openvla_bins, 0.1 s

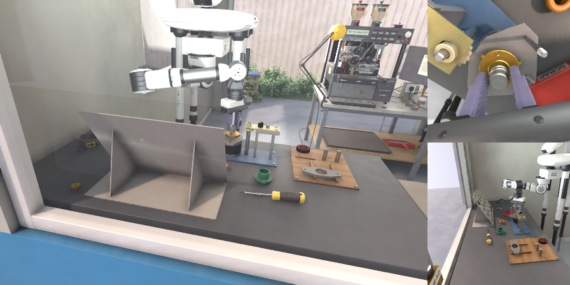R 77 -62 1059, -4 90 43, -75 25 -61, 30. Base. Camera 517, 4 -90 -43

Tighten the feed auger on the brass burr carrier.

128 128 128 130 93 111 19 128 128 128
